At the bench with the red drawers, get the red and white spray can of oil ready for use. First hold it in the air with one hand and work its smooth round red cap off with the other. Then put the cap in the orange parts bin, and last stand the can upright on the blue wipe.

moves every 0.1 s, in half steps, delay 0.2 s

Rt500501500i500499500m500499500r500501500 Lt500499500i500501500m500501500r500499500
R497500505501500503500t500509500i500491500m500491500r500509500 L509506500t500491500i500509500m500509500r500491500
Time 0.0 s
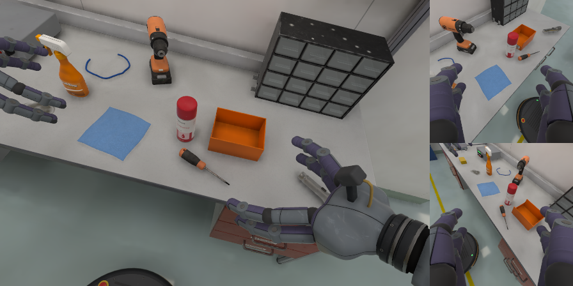C556 R542593292449559563571487570151t522413676i522587676m478587676r478413676e569631178 L421601344564566540553500415151t522588676i522412676m478412676r478588676e308562239

R492500516503500508500t500512500i500488500m500488500r500512500 L520516501t500488500i500512500m500512500r500488500
R483500538503502517500t500511500i500489500m500489500r500511500 L541532503t500489500i500511500m500511500r500489500
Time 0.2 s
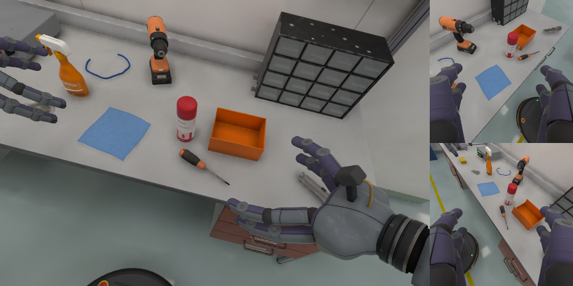C556 R542593292449558563571487570151t522414676i522586676m478586676r478414676e569631178 L421601344564566540553500415151t522587676i522413676m478413676r478587676e308562239

R471500562502504528500t500507499i500490499m500490499r500510499 L564550506t500493500i500511500m500511500r500489500
R459500580500508531500t500505500i500489500m500489500r500511500 L581562508501500498500t500495500i500511500m500511500r500489500
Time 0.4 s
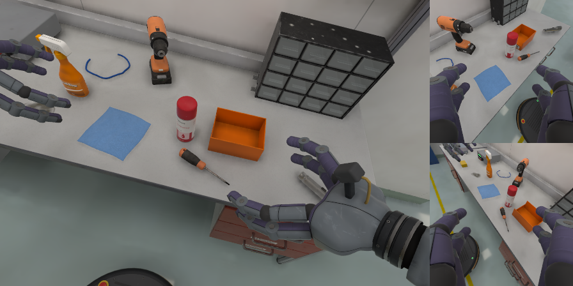C556 R540593294446556564571489569134t522423676i522577676m478577676r478423676e569632178 L424603344564566540553500415135t522577676i522423676m478423676r478577676e308563241

R454500591495514531500t500505500i500489500m500489500r500511500 L586566508502498496500t500495500i500511500m500511500r500489500
R450498594489518526500t500507500i500488500m500488500r500512500 L587566506505496494500t500494500i500510500m500510500r500490500
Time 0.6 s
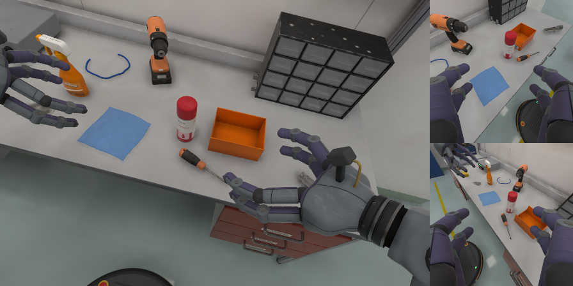C556 R536593302442549565573497568123t522428676i522570676m478570676r478430676e570632181 L432609345564566540552500415124t522573676i522429676m478429676r478571676e308567248

R448494593485522521500t500508500i500489500m500489500r500511500 L587566506506496492500t500493500i500504500m500504500r500496500
R451494583482522513500t500508500i500489500m500489500r500511500 L580564507507496490500t500492500i500504500m500504500r500496500
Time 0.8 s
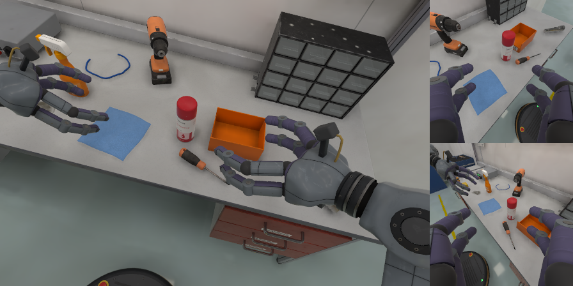C556 R531593313440545566577508564113t522431676i522564676m478564676r478436676e573630185 L442616346565564541553500415114t522569676i522436676m478436676r478564676e310573257

R461496568483520507500t500508500i500495500m500495500r500505500 L570556508510494489500t500502500r500498500
R467496555483520503500t500509500i500495500m500495500r500505500 L561548508511492488500t500496501i500514500m500514500r500486500
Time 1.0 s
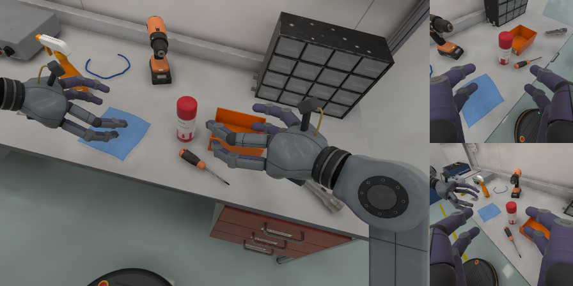C556 R526592322442546568580517557101t522436676i522556676m478556676r478444676e579624191 L451624346567561543554500416107t522565676i522439676m478439676r478561676e313580265

R475494541486516502500t500509500 L548538507511494488500t500497500i500501500m500501500r500499500
R484494528488512501500t500501500i500494500m500494500r500506500 L535530506508494488500i500502500m500502500r500498500
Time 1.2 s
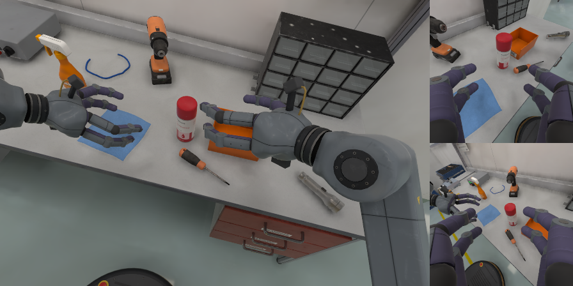C556 R522592330446550568584522550092t522441676i522553676m478553676r478447676e586615197 L459629348568556547556501417104t522564676i522441676m478441676r478559676e317587271

R488496523491510500500t500500499i500499500m500499500r500501500 L527526509507494490500t500497499i500494500m500494500r500506500
R489498521492510498500t500504500i500495500m500495500r500505500e510470534 L527524509506496492500
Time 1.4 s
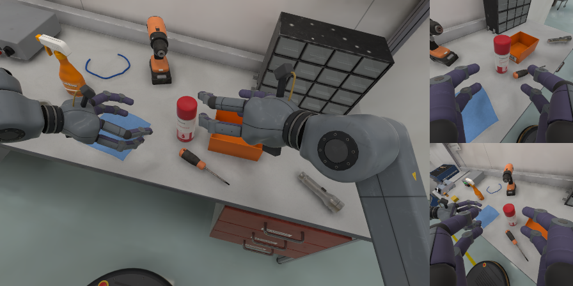C556 R520592334450553568586525544084t522447676i522551676m478551676r478449676e592605201 L464633348570551550558501419096t522560677i522446676m478446676r478554676e319591274

R489498521492510498500t500516499i500481497m500481497r500519497e501496543 L528524507506496492500e515526514
R487498525489510499500t500503501i500501500m500501500r500499500e494514555 L529524510510494489500
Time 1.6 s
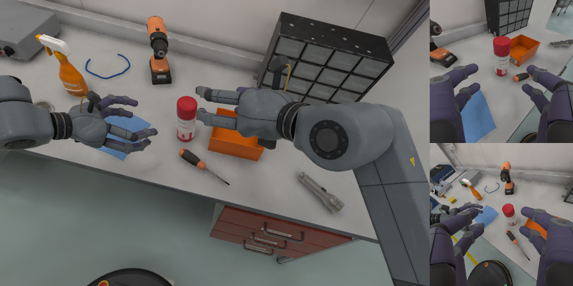C556 R519591336453556568588526539083t522446676i522549676m478549676r478451676e594598204 L467636349570547553560501420096t522559676i522443676m478443676r478557676e321595276

R486498529487512498500t500498500e485526573 L529524513511494488500
R483498529484514496500i500511501m500511501r500489501e478532588 L531528514512492486500
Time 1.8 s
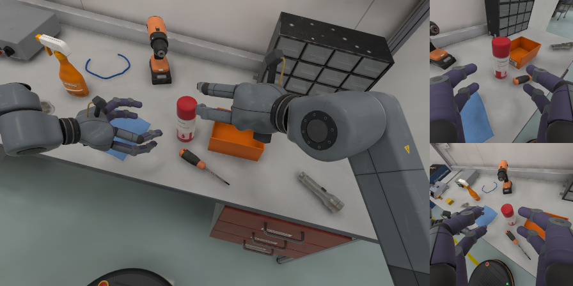C556 R518591339455559568590527535063t522456675i522539675m478539675r478461675e594598209 L470638350571544555561501421097t522558676i522442676m478442676r478558676e323598277

R481498533483514494500e472530596 L531528514513492484500
R480498539481518493500e462524611 L528522512510494485500e529576479
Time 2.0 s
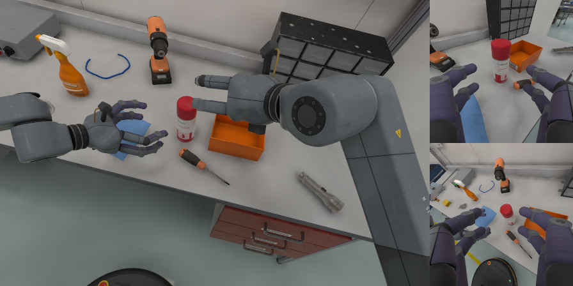C556 R516591342459563566591528530076t522451676i522547676m478547676r478453676e593600217 L474641352572538558563501422098t522558676i522441676m478441676r478559676e325602278

R476498544478524491500e455506619 L519516512508494488500e527580464
R473500545474526489500 L506510510e518558469
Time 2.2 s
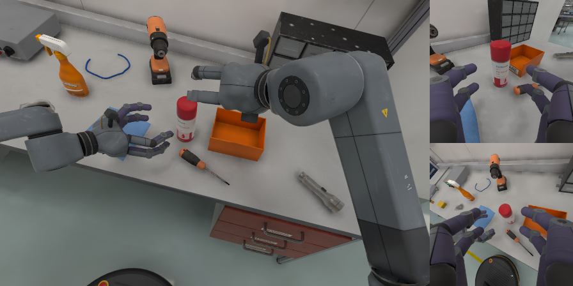C556 R515592346464568564593528523079t522450676i522549676m478549676r478451676e590604227 L477643354573531562565500424098t522558676i522441676m478441676r478559676e328610277

R475500545475526487500 Le508524484
R476500542476526486500e456454595 L497500501
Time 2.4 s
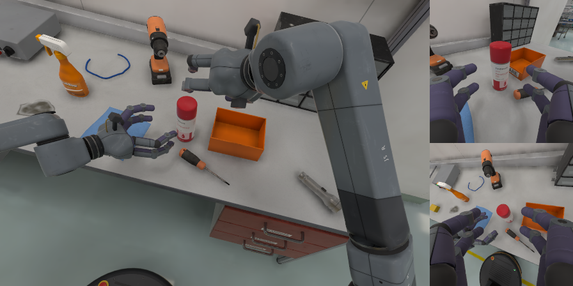C556 R512592351472575560596527511079t522450676i522549676m478549676r478451676e585605240 L479645355572527564566500425098t522558676i522441676m478441676r478559676e331618274

R479502541476526486500e454450586
R483504538478526486500e452452577
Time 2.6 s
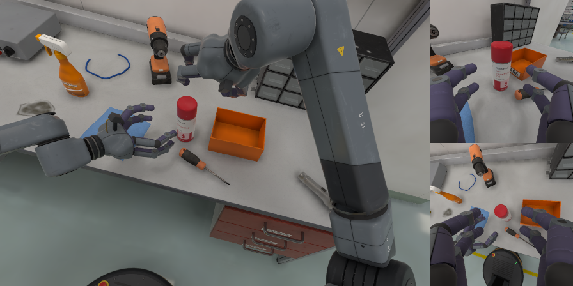C556 R510592355481582555597523499079t522450676i522549676m478549676r478451676e580602252 L479645355572526564566500425098t522558676i522441676m478441676r478559676e332621272

R483506538479526485500e455442567
R485510535480526486500e461434554
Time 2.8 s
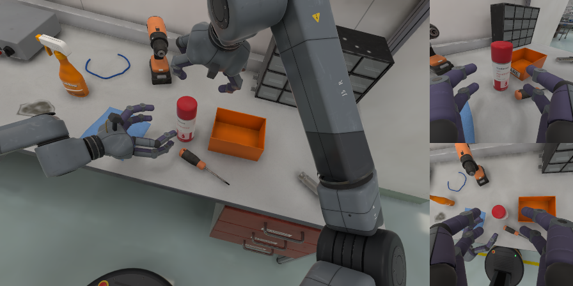C556 R508593360491587548598517488079t522450676i522549676m478549676r478451676e575596261 L479645355572526564566500425098t522558676i522441676m478441676r478559676e332621272

R488512532483524485500e464436545
R495512522488518489500e470454532
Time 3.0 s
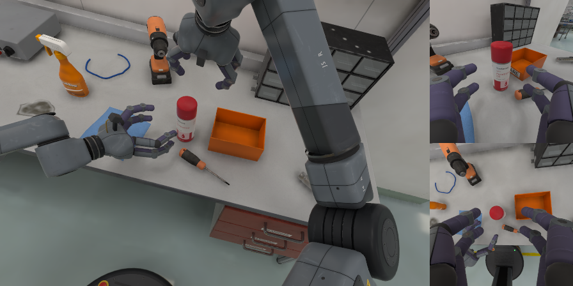C556 R507594364500591541597510477079t522450676i522549676m478549676r478451676e570590269 L479645355572526564566500425098t522558676i522441676m478441676r478559676e332621272

R500508513493512492500e482472518
R502506505497506496500e492488507
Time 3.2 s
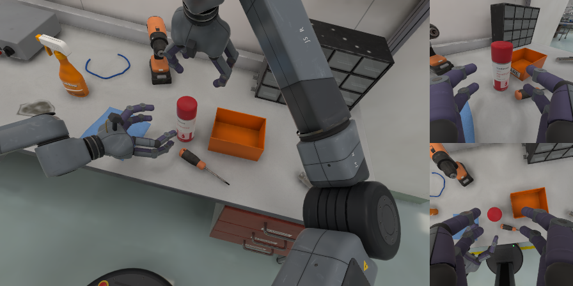C556 R506595367509593535595503468079t522450676i522549676m478549676r478451676e566583274 L478645355572526564566500425098t522558676i522441676m478441676r478559676e332621272

hold
hold
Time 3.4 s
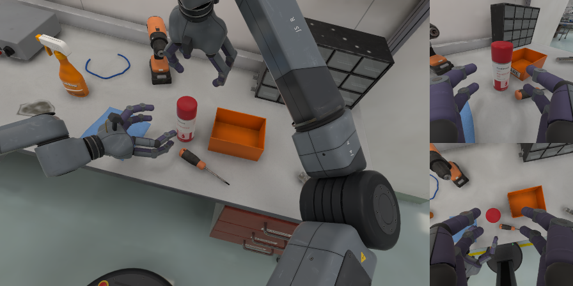C556 R506596368512594532594500465079t522450676i522549676m478549676r478451676e564580276 L478645355572526564566500425098t522558676i522441676m478441676r478559676e332621272

R499500497500500500500
Lt500497500i500502500m500502500r500498500
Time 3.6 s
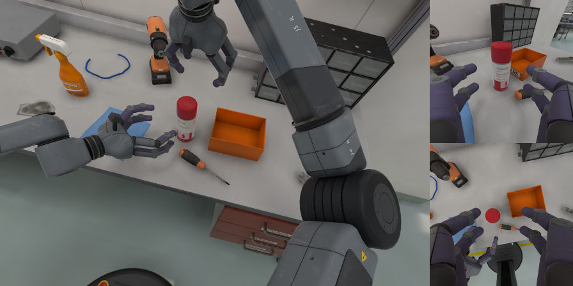C556 R506597368512594532593500464079t522450676i522549676m478549676r478451676e564580277 L479645355572526564566500425098t522558676i522441676m478441676r478559676e332621272

L504506504t500494500i500504500m500504500r500496500
L512516508i500504500m500504500
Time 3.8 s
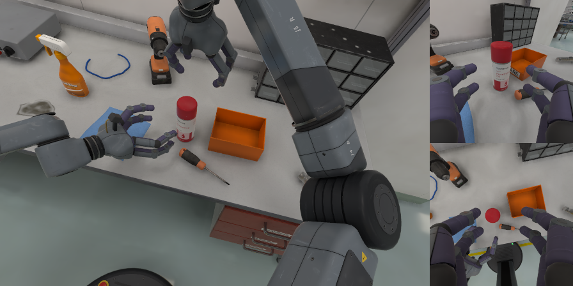C556 R506597367512594532593500464079t522450676i522549676m478549676r478451676e564580276 L479645355572526564566500425097t522558676i522441676m478441676r478559676e332621272

L524532519i500504500m500504500r500496500e533546497
L536548532t500496500i500504500m500504500r500496500e553566493
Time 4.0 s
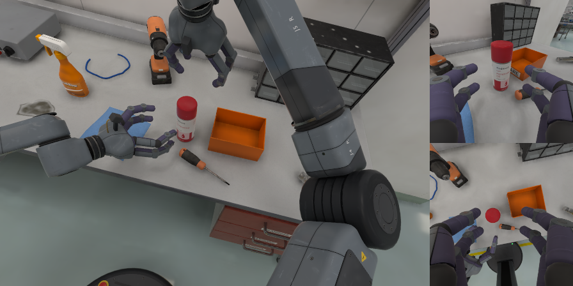C556 R506597367512594532593500464079t522450676i522549676m478549676r478451676e564580277 L479646356572526564566500425091t522554676i522444676m478444676r478556676e333621272

L548556542t500496500i500505500m500505500r500495500e569570497
L553550550t500496500i500505500m500505500r500495500e578564501
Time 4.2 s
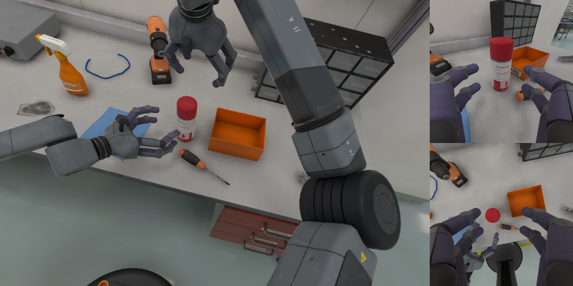C556 R506597367512594532593500464079t522450676i522549676m478549676r478451676e564580277 L482650358572526564566500425087t522552676i522446676m478446676r478554676e336626272

L551540546t500495500i500505500m500505500r500495500e573552506
L542526537t500495500i500505500m500505500r500495500e559536508
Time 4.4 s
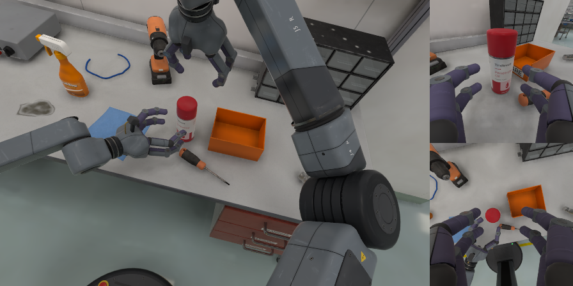C556 R506596367512594532593500464079t522450676i522549676m478549676r478451676e564580277 L488656363572526564566500425081t522549676i522449676m478449676r478551676e343633272

R500498500 L529514526t500495500i500505500m500505500r500495500e544524507
L520508519t500495500i500505500m500505500r500495500
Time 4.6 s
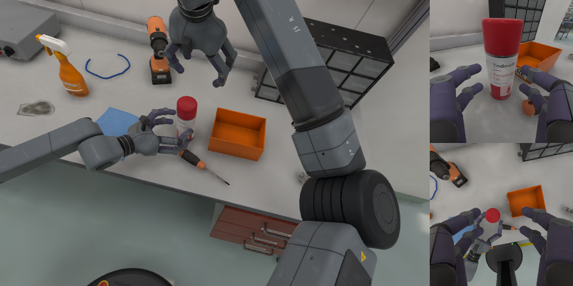C556 R506597368512594532593500464079t522450676i522549676m478549676r478451676e564580277 L493660368572526564566500425076t522546676i522452676m478452676r478549676e351639273

L511504510t500495500i500505500m500505500r500495500
Lt500495500i500505500m500505500r500495500
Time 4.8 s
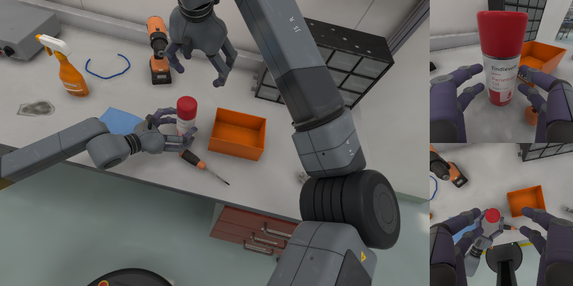C556 R506596368512594532593500464079t522450676i522549676m478549676r478451676e564580277 L496662371572526564566500425070t522543676i522454676m478454676r478546676e356641273

Lt500495500i500505500m500505500r500495500
Lt500501500i500505500m500500499r500495500
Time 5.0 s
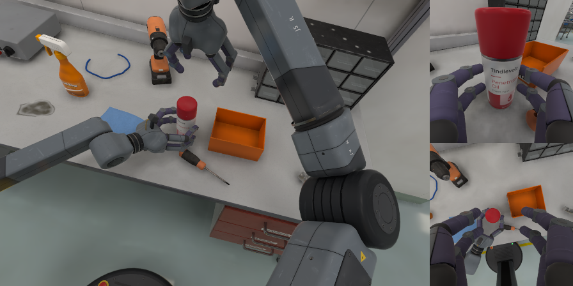C556 R506596368512594532593500464079t522450676i522549676m478549676r478451676e564580277 L497662372572526564566500425064t522540676i522457676m478457676r478543676e358642274

Lt500501500i500500499r500499500
Lt500491498i500512497m500513497r500488497
Lt500480495i500527493m500527494r500474493
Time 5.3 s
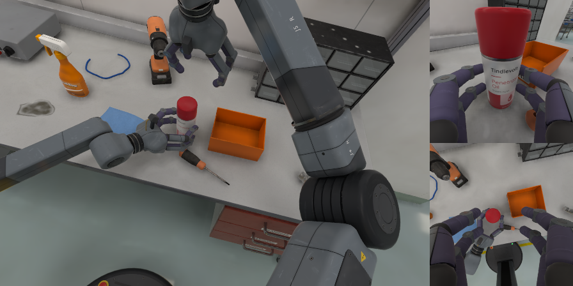C556 R506596368512594532593500464079t522450676i522549676m478549676r478451676e564580277 L497662371572526564566500425062t522540676i522459676m478458676r478540676e358642274

Lt500472492i500539488m500539488r500462487
hold
L500488500e505508491
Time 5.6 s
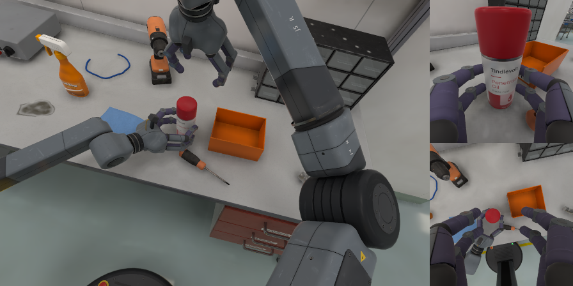C556 R506596368512594532593500464079t522450676i522549676m478549676r478451676e564580277 L497662372572526564566500425059t522538676i522460675m478460675r478539676e358642274

L500472500e509512487
L505440498e505504498
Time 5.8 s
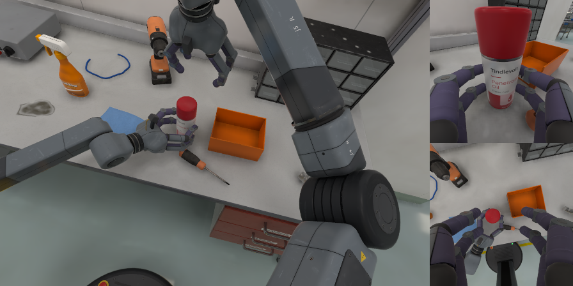C556 R506596368512594532593500464079t522450676i522549676m478549676r478451676e564580277 L497662372572526564566500425057t522538676i522461675m478460675r478538675e358642274

L512412495503502499500
L525402490501504498500
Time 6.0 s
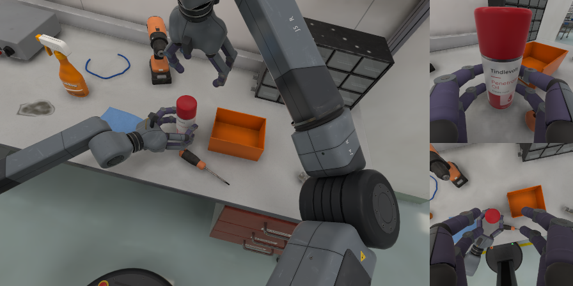C556 R506597368512594532593500464079t522450676i522549676m478549676r478451676e564580277 L497660372572527564566500425057t522537676i522461675m478460675r478538675e359643273

L535408489500506500500
L535430489500506500500
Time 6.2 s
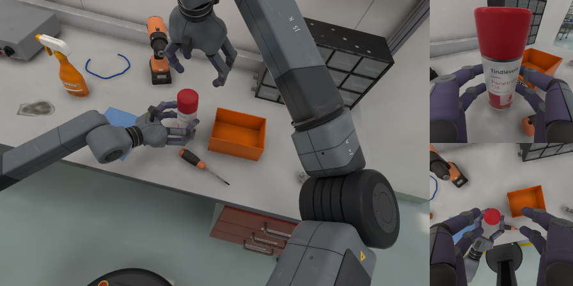C556 R506596368512594532593500464079t522450676i522549676m478549676r478451676e564580277 L498651371573526564566500425057t522537676i522461675m478460675r478538675e360643274

L527456491
L514480494500502500500
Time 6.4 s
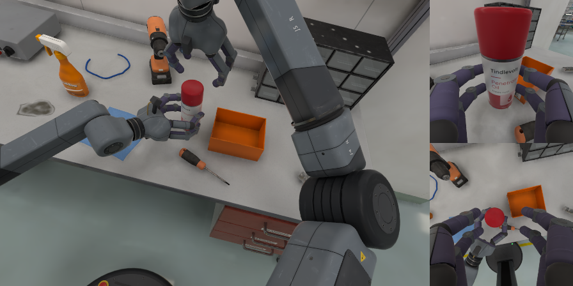C556 R506596368512594532593500464079t522450676i522549676m478549676r478451676e564580277 L502641370574526562564500423057t522537676i522461675m478460675r478538675e362641278

hold
hold
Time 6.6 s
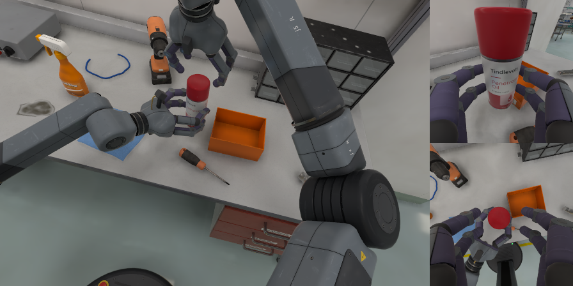C556 R506597368512594532593500464079t522450676i522549676m478549676r478451676e564580277 L505636369575526561563500423057t522537676i522461675m478460675r478538675e364641280

L500498500501500498500
hold
